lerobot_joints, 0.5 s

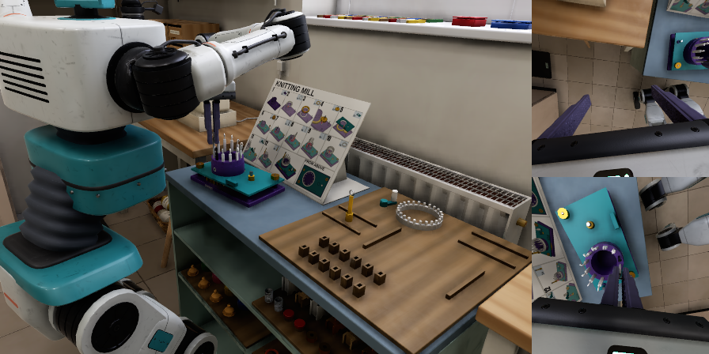R joints 101 7 -101 91 -79 81 -152, 416 33 863, 0 0 -100, -81 59 0, 7. L joints -22 128 32 108 125 -83 34, 399 324 1007, 0 0 -100, 0 -100 0, 128. Torso joints 286. Base. Camera -358 -750 1236, 73 55 -41, 61 -79 1
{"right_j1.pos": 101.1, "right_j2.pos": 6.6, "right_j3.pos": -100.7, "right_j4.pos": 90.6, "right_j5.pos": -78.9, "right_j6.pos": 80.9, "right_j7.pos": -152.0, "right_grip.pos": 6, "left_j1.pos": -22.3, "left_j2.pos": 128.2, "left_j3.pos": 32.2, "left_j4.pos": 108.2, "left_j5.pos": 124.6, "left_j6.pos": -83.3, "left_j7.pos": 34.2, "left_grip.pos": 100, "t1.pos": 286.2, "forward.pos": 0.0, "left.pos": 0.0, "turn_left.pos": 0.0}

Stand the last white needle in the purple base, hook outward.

{"right_j1.pos": 98.3, "right_j2.pos": 6.3, "right_j3.pos": -102.8, "right_j4.pos": 90.8, "right_j5.pos": -81.8, "right_j6.pos": 78.2, "right_j7.pos": -151.3, "right_grip.pos": 0, "left_j1.pos": -22.3, "left_j2.pos": 128.2, "left_j3.pos": 32.2, "left_j4.pos": 108.2, "left_j5.pos": 124.6, "left_j6.pos": -83.3, "left_j7.pos": 34.2, "left_grip.pos": 100, "t1.pos": 286.2, "forward.pos": 0.0, "left.pos": -0.1, "turn_left.pos": 0.0}
